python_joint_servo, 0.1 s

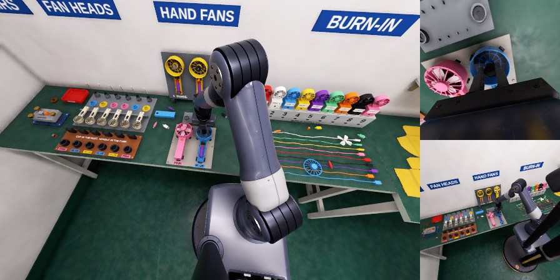R joints -32 51 88 0 41 32, 455 244 47, 0 0 -100, 0 -100 0, 25. Torso joints 535. Base. Camera 7 162 743, 49 6 -87, 11 -99 0
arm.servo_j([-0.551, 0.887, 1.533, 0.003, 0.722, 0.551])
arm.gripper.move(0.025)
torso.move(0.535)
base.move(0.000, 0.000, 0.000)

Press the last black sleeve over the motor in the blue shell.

arm.servo_j([-0.551, 0.897, 1.534, 0.003, 0.711, 0.551])
arm.gripper.move(0.020)
